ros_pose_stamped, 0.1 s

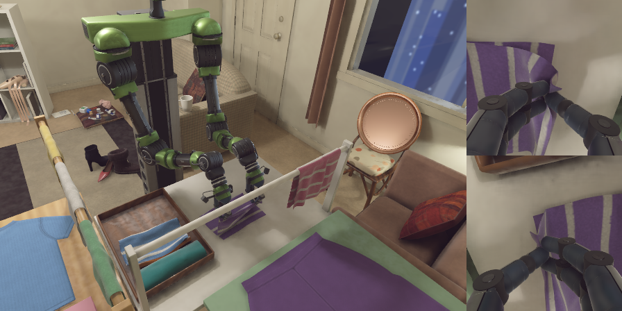R 668 -74 101, 17 0 -99, -98 7 -17, 0, tips 0 -4 144, 12 5 146, -12 1 145. L 668 92 100, 17 0 -99, 99 1 17, 0, tips 0 9 146, 12 -4 147, -12 -4 147. Base. Camera 1313 -562 1004, -63 50 -59, 60 80 5
right_pose: {position: {x: 0.6681, y: -0.0737, z: 0.1008}, orientation: {x: -0.680, y: 0.728, z: -0.056, w: 0.063}}
right_gripper: {position: 0.0000}
right_thumb: {thumb_x: 0.0000, thumb_y: -0.0035, thumb_z: 0.1441}
right_index: {index_x: 0.0115, index_y: 0.0053, index_z: 0.1464}
right_middle: {middle_x: -0.0115, middle_y: 0.0011, middle_z: 0.1450}
left_pose: {position: {x: 0.6683, y: 0.0915, z: 0.1001}, orientation: {x: 0.699, y: 0.710, z: 0.060, w: 0.058}}
left_gripper: {position: 0.0000}
left_thumb: {thumb_x: 0.0000, thumb_y: 0.0093, thumb_z: 0.1460}
left_index: {index_x: 0.0115, index_y: -0.0035, index_z: 0.1467}
left_middle: {middle_x: -0.0115, middle_y: -0.0040, middle_z: 0.1471}
base: {forward: 0.0000, left: 0.0000, turn_left: 0.000}

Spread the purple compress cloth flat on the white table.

right_pose: {position: {x: 0.6660, y: -0.0737, z: 0.1024}, orientation: {x: -0.680, y: 0.728, z: -0.058, w: 0.064}}
right_thumb: {thumb_x: 0.0000, thumb_y: 0.0154, thumb_z: 0.1328}
right_index: {index_x: 0.0115, index_y: -0.0110, index_z: 0.1381}
right_middle: {middle_x: -0.0115, middle_y: -0.0109, middle_z: 0.1388}
left_pose: {position: {x: 0.6662, y: 0.0915, z: 0.1017}, orientation: {x: 0.699, y: 0.710, z: 0.061, w: 0.060}}
left_thumb: {thumb_x: 0.0000, thumb_y: -0.0138, thumb_z: 0.1335}
left_index: {index_x: 0.0115, index_y: 0.0133, index_z: 0.1377}
left_middle: {middle_x: -0.0115, middle_y: 0.0144, middle_z: 0.1375}
base: {forward: -0.0322, left: 0.0000, turn_left: 0.000}
